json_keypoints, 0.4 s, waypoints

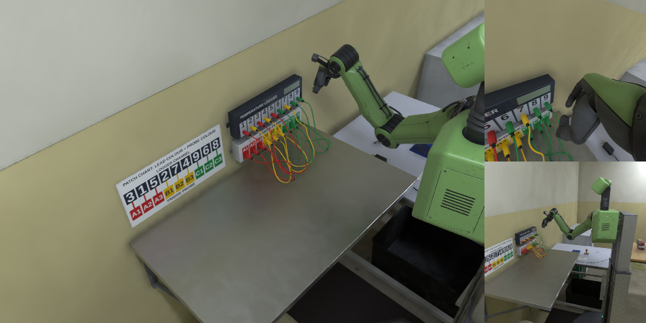R 601 -356 266, 38 15 -91, 39 -92 1, 9, tips 17 30 106, 18 64 108, 7 44 74, -10 41 66. Base. Camera 25 794 1030, 48 -59 -65, -81 -57 -8
{"arm": {"points": [555.8, -374.5, 375.8, 595.8, -342.5, 266.3, 607.1, -369.4, 266.4], "thumb": [17.1, 29.7, 106.3], "index": [17.6, 64.1, 107.9], "middle": [6.6, 43.8, 73.8], "ring": [-10.3, 40.7, 65.6]}, "base": [0.0, 0.0, 0.000]}

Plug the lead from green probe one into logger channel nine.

{"arm": {"points": [557.0, -335.5, 412.2, 583.6, -322.7, 295.0, 603.7, -343.2, 300.9], "thumb": [16.6, 29.6, 106.3], "index": [17.5, 64.0, 107.3], "middle": [6.6, 43.9, 74.0], "ring": [-10.3, 40.7, 65.1]}, "base": [0.1, 0.0, 0.000]}
